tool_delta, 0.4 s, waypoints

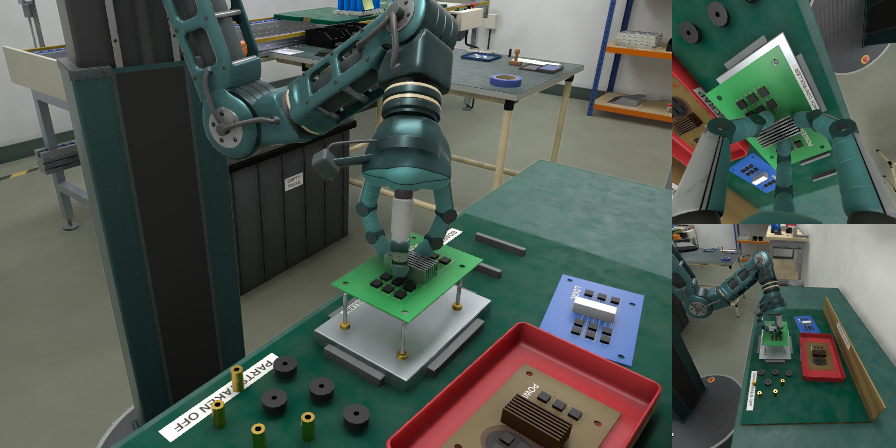R 76 319 550, 0 100 0, 18 0 98, 27, tips 0 -22 152, 18 11 152, -19 11 153. Base. Camera 428, 0 46 89, 100 0 0

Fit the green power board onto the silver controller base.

R501500505500500500485t500516493i484490491m519486489 B500500500
